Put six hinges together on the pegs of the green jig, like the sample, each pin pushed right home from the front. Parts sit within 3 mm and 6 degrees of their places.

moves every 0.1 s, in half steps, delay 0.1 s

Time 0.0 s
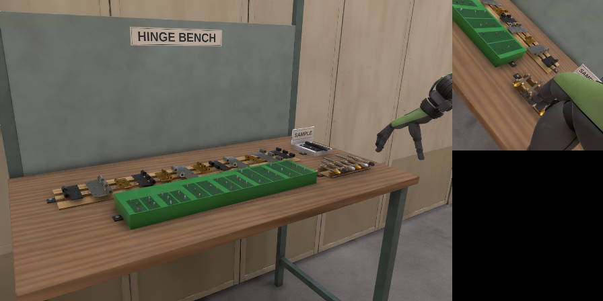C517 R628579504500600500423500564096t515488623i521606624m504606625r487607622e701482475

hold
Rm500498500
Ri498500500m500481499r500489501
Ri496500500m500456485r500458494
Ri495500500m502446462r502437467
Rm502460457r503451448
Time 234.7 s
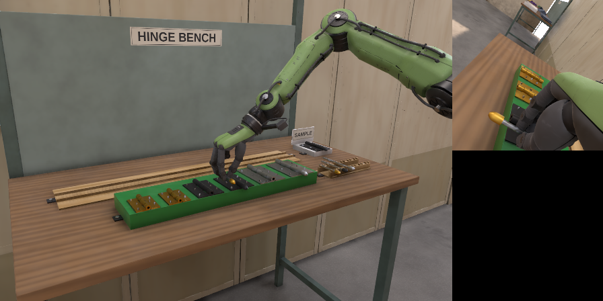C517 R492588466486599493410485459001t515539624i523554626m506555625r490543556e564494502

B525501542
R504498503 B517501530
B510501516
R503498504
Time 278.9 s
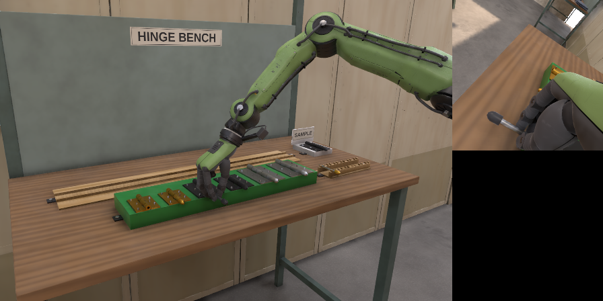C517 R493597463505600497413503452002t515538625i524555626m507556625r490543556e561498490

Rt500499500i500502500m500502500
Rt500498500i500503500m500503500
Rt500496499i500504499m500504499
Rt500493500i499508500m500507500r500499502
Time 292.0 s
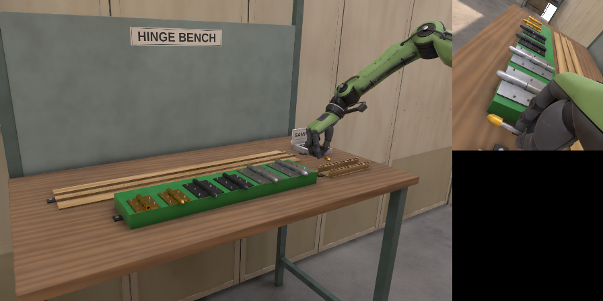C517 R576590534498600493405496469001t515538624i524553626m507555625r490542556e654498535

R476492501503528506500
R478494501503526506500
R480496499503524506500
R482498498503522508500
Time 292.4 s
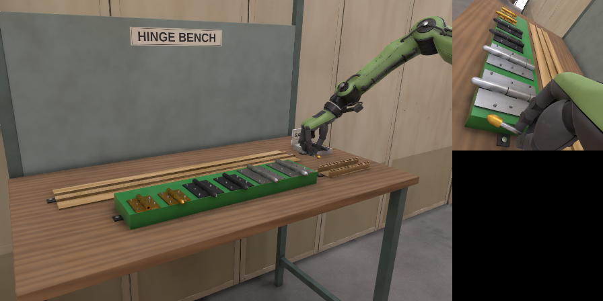C517 R570588534492600496401492487001t515538624i524553626m507555625r490542556e652495533

R486498498503522508500
R488498498503520510500
R490498499503518508500
R496498499501512506500
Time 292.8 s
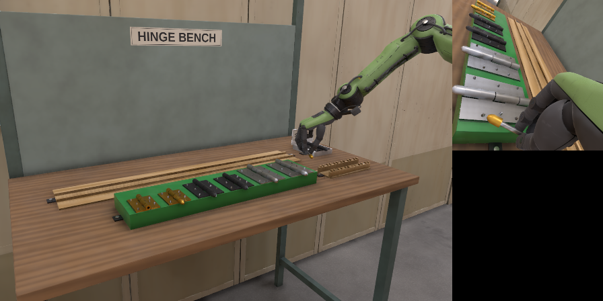C517 R567588534485599499401485502001t515538624i524553626m507555625r490542556e652495533

hold
R500500500500500500500
hold
R500500498
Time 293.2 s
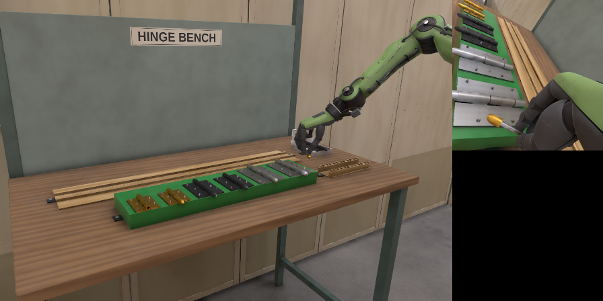C517 R567588534484599500401484506001t515538624i524553626m507555625r490542556e652495533

B501500501
B505500507
B514500519
B524501534
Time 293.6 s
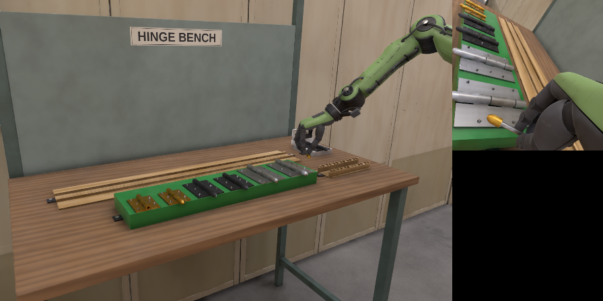C517 R565587533483599500401483504001t515538624i524553626m507555625r490542556e647495532

R492502497500500498500 B534501547
B542502558
B549503566
R496500497 B553504573
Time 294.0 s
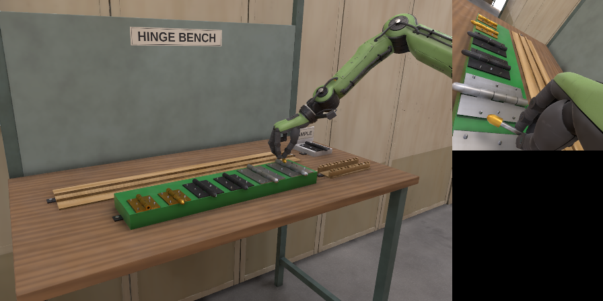C517 R534587515484599497402484490001t515538624i524553626m507555625r490542556e612495525

B556504576
R499500496 B557504577
B556504575
B553504571
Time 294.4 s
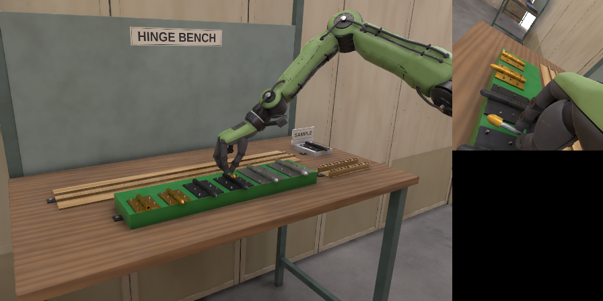C517 R491588478485599494406484469001t515538624i524553626m507555625r490542556e566495505

B548503565
B540502554
R504496503 B532502543
B523501531
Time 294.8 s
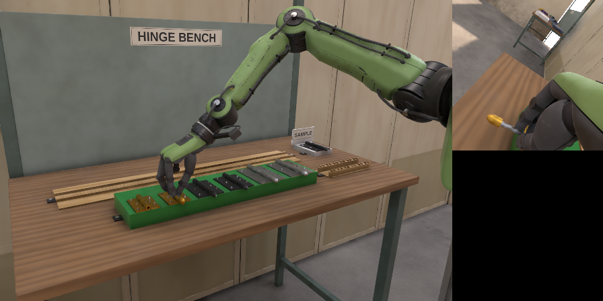C517 R464588442487599492414485452001t515538624i524553626m507555625r490542556e535495484

R505496505 B513501517
R503498504
hold
hold
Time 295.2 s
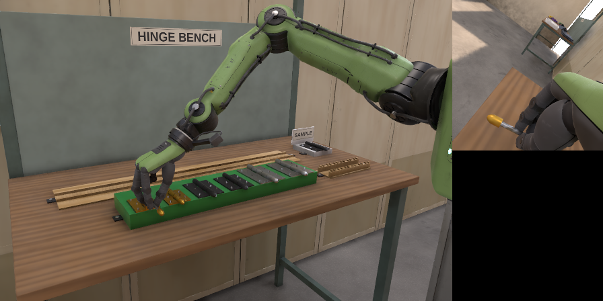C517 R459588433487599491416484449001t515538624i524553626m507555625r490542556e530495480

hold
hold
hold
hold
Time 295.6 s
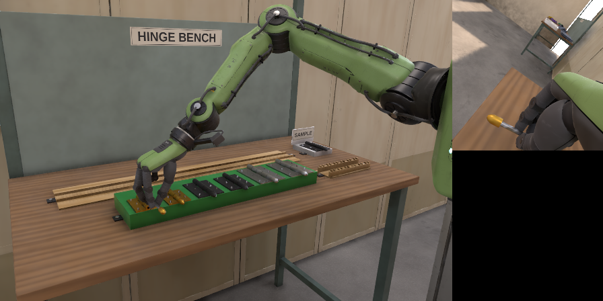C517 R459588433487599491416484449001t515538624i524553626m507555625r490542556e530495480

hold
R500508502501502496500 B500500500
R497518504501504492500t502512496m499497499r500501500
R497522504501506490500
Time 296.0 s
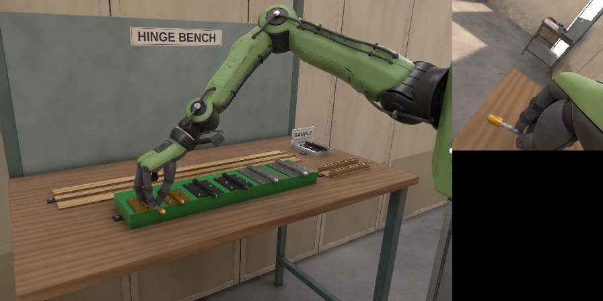C517 R459589434488599491415486449001t515538624i524553626m507555625r490542556e529495479

R497520504501506490500
R497520504501504490500
R497518504503504492500
R498516502501504492500
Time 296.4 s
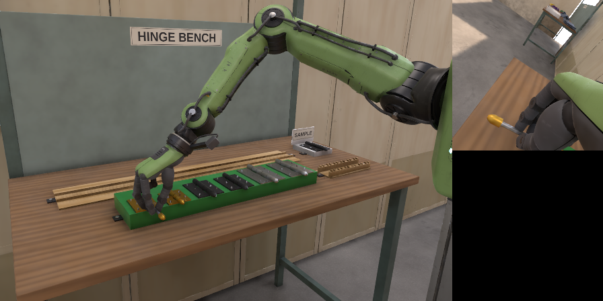C517 R459593435495600493412492452001t515538624i524554626m506555625r490543556e526496475

R500514502501504494500
R500512502501504494500
R500510502
R500506500501502496500
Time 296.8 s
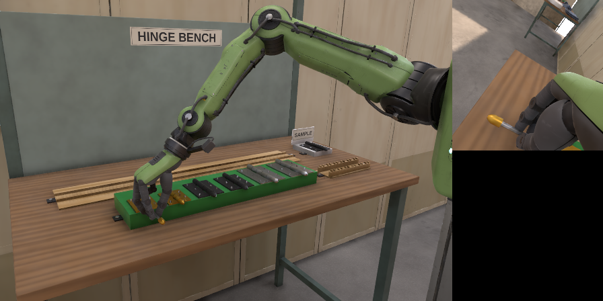C517 R459596435500600493411497455001t515538624i524554626m506555625r490543556e525496472

R500502500
hold
hold
hold
hold
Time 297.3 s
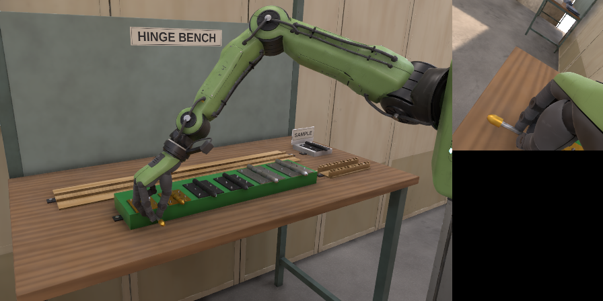C517 R459597435501600494411498455001t515538624i524554626m506555625r490543556e524496472

R500500502
hold
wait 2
R500498500500500502500
R498498502
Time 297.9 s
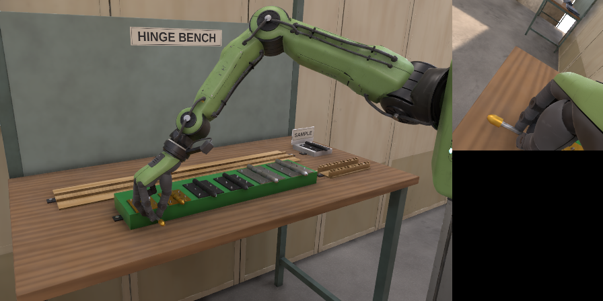C517 R459597436500600494411497455001t515538624i524554626m506555625r490543556e524496472

R497498504
R497500506
R495500505
R495500505502500500500
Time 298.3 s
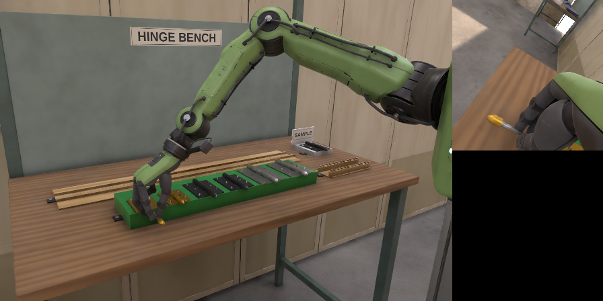C517 R458596437500600494411497455001t515538624i524554626m506555625r490543556e525497473

hold
hold
hold
R497500506
R494500513500500498500
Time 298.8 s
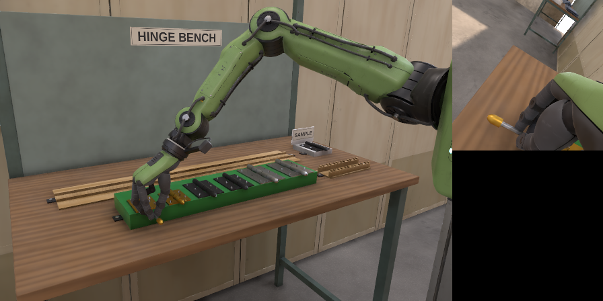C517 R457597437500600494411497455001t515538624i524554626m506555625r490543556e524497473

R489500519
R487500518500500498500
R492500511
hold
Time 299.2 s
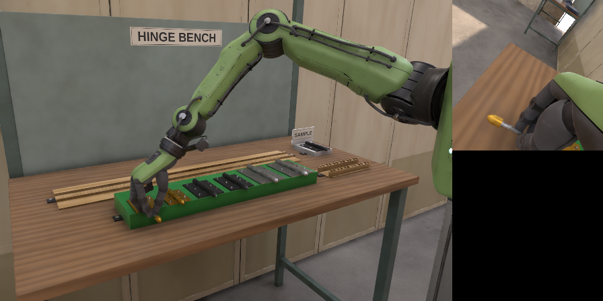C517 R455597441501600495411499455001t515538624i524554626m506555625r490543556e524498474

hold
Rt502508497i499494498m500497499
Rt501503499i500498499m500499499
Rt500499500i500501500m500501500
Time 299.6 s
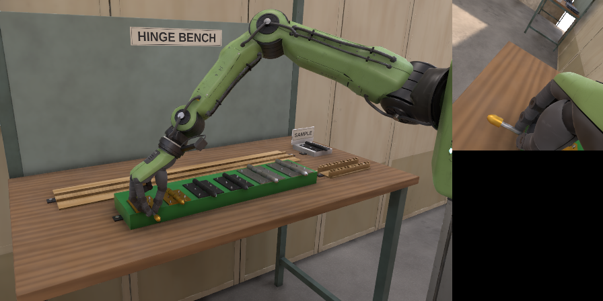C517 R455597441501600495411499455002t515538624i525554626m506555625r490543556e524498474

Rt500498500i500503500m500502500
Rt500497500i500503500m500503500
Rt500496500i499504500m500504500
Rt500494500i499509500m500507500r500498504
